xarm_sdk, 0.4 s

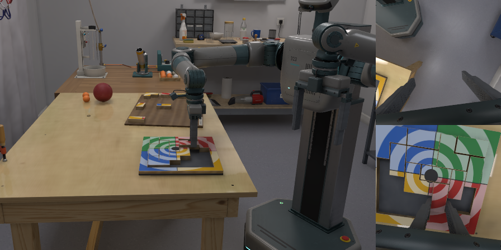R 613 -123 47, 0 0 -100, -53 -85 0, 38. L 603 427 258, 0 0 -100, 0 100 0, 128. Base. Camera 1484 1032 620, -56 -76 -33, -81 58 2
right.set_servo_cartesian([613.1, -122.5, 46.7, 179.9, 0.1, -32.0])
right.set_gripper_position(252)
left.set_servo_cartesian([602.7, 427.0, 258.2, -180.0, -0.1, -179.9])
left.set_gripper_position(850)
base.move(0.0, 0.0, 0.0)

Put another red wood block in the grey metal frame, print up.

right.set_servo_cartesian([613.3, -122.3, 35.7, 180.0, 0.2, -32.0])
right.set_gripper_position(174)
left.set_servo_cartesian([602.7, 427.2, 258.1, -180.0, -0.1, -179.9])
